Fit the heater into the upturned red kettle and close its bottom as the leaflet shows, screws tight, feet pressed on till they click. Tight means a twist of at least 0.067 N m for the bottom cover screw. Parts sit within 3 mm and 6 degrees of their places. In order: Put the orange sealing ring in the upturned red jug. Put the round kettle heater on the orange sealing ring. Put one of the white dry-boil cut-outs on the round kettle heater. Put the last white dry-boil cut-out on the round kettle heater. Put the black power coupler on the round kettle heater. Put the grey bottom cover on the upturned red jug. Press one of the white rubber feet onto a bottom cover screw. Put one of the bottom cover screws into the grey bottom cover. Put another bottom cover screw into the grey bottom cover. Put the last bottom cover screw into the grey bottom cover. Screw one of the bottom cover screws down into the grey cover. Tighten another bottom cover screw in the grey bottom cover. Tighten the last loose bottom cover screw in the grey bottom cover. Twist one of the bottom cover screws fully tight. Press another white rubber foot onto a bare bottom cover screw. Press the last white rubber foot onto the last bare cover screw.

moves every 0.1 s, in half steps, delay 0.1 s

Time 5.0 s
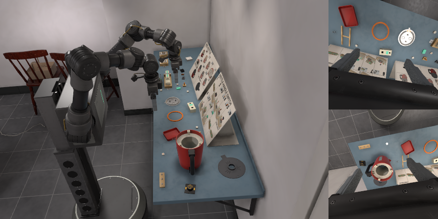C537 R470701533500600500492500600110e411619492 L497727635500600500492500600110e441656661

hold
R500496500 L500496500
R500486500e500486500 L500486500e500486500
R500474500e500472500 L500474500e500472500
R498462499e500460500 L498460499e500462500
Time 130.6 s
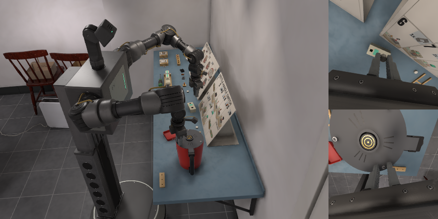C537 R498756516500600499542499409020e492650467 L531774649500600500542500409016e487673677

R500498500500390500500
R498500499500388500500
R500500500500388500500e496482514
R501500498500388500500
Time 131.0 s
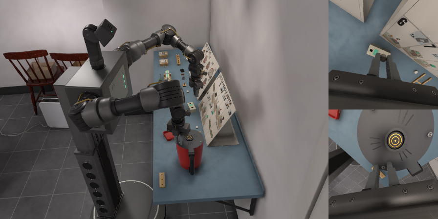C537 R498756516500600499595500469020e491646470 L531774649500600500542500409016e487673677

R500498500500390500500
R498498499502388501500
R498500499500388500500e499498497
R500500500500388500500
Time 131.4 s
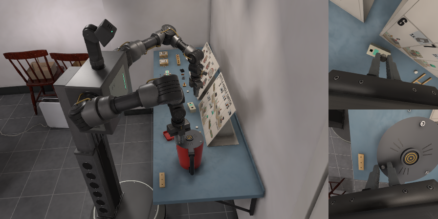C537 R498756516500600500587500549020e490642473 L531774649500600500542500409016e487673677

R500500500500398500500
R500500500500434500500
hold
hold
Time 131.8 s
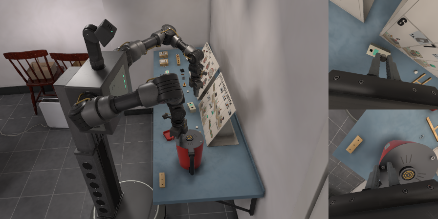C537 R498756516501600500544500590020e490642473 L531774649500600500542500409016e487673677

hold
hold
R500500500500500500487
hold
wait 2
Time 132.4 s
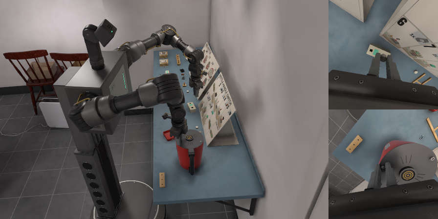C537 R498756516500600500544500590009e490642473 L531774649500600500542500409016e487673677

R500500500500508500500
R500500500500546500500
R500500500500588500500
R500498500500608500500e503514488
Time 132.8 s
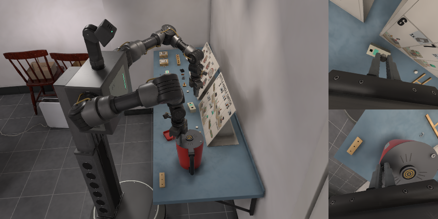C537 R498756516500600500563500577008e490643472 L531774649500600500542500409016e487673677

R500498500500612500500
R500500500501612498500
R498500499501612498500e504516483
R500498500500610500500
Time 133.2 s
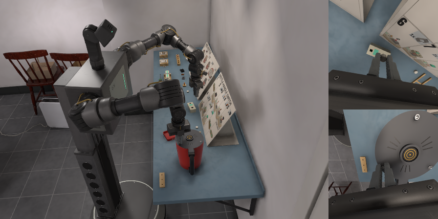C537 R498756516500600500599500516008e491646470 L531774649500600500542500409016e487673677

R500498500500610500500
R500500500500612500500
R500500500500612500500e502514489
R498500499500612500500
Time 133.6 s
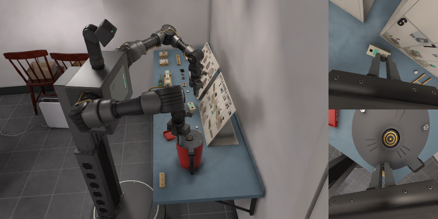C537 R498756516500600500578500438008e492650467 L531774649500600500542500409016e487673677

R500498500500612500500
R500498500500610500500
R500498500500612500500e502514494
R500500500498614499500
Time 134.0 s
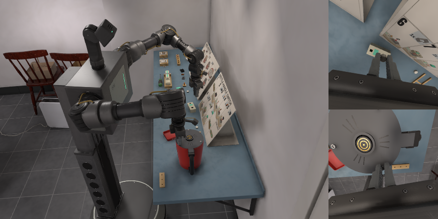C537 R498756516499600500508500400008e492654464 L531774649500600500542500409016e487673677

R500500500498612499500
R500500500500612500500
R500498500500612500500e501514491
R500498500500612500500
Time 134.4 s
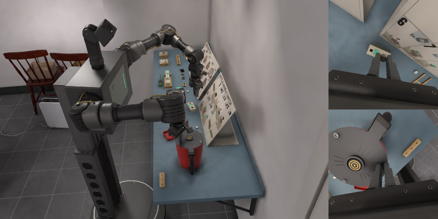C537 R498756516499600500431500427008e493658463 L531774649500600500542500409016e487673677

R500498500500610500500
R500498500500612500500
R500500500500612500500e500506500
R500500500500612500500e499486502
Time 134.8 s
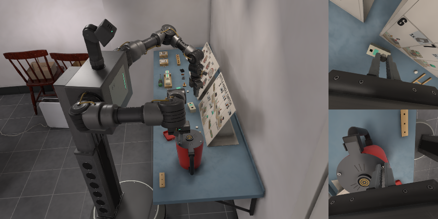C537 R498756516499600500400499502008e493662461 L531774649500600500542500409016e487673677

R500500500500612500500
R500498500500610500500e500508500
R500498500500604500511
R500498500500566500500
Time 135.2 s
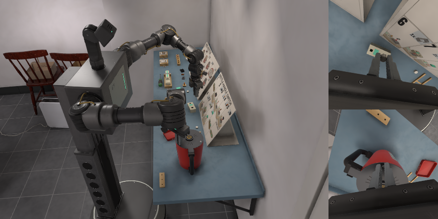C537 R498756516500600500441500581008e493663461 L531774649500600500542500409016e487672677

hold
hold
R498500499500492500500
R500502500500456500500
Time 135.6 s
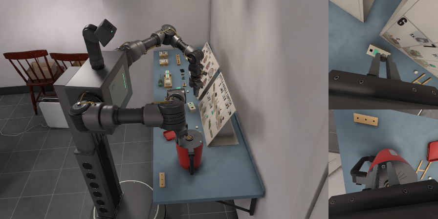C537 R498756516500600500458500591019e493663460 L531774649500600500542500409016e487673677

R500500500500418500500e499484504
R498500499500398500500
R498500499500394500500
R500500500500394500500e499480509
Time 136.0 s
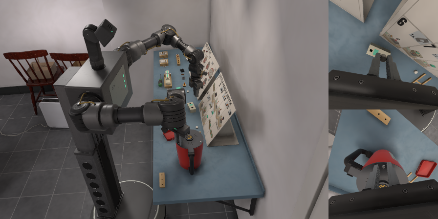C537 R498756516500600500420500560019e493661461 L531774649500600500542500409016e487673677

R500498500500396500500
R500498500500394500500
R500500500500394500500
R500500500500394500500e498480506
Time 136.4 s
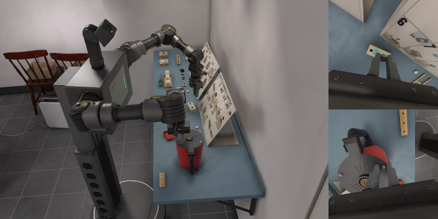C537 R498756516500600500401500486019e493657463 L531774649500600500542500409016e487673677

R498500499500394500500
R500498500500394500500
R500500500500394500500e498482511
R500500500500396500500
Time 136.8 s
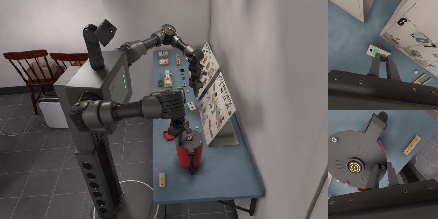C537 R498756516499600500448499414019e492653466 L531774649500600500542500409016e487673677

R499500497500394500500
R500500500502394501500e496480509
R500498500502394501500
R500498500500394500500
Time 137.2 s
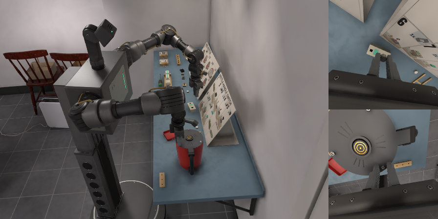C537 R498756516499600500524500403019e492649468 L531774649500600500542500409016e487673677

R500500500501394498500
R498500499500394500500e497480512
R499500497500394500500
R500500500500396500500
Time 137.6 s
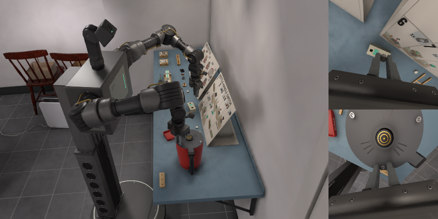C537 R498756516500600499586500449019e491645471 L531774649500600500542500409016e487672677

R500500500500396500500e496482514
R500500500500394500500
R500498500500396500500e498494503
R498498499500394500500
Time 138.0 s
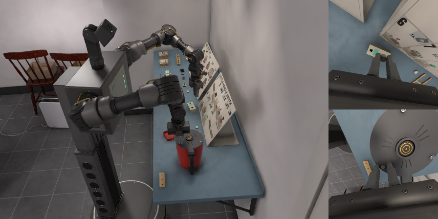C537 R498756516500600499597500524019e490642473 L531774649500600500542500409016e487673677

R498500499502394501500
R500500500500394500500
R502500501500402500500
R500500500500438500500
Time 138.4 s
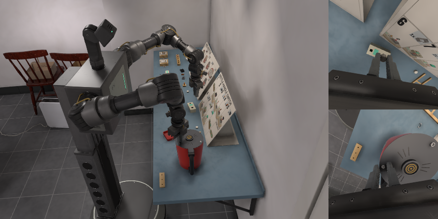C537 R498756516501600500553500585019e490640474 L531774649500600500542500409016e487673677

hold
hold
hold
hold
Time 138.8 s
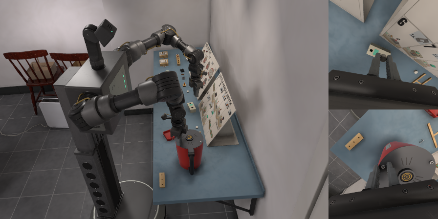C537 R498756516501600500536500593019e489640475 L531774649500600500542500409016e487673677

R497500501500500500488
hold
hold
hold
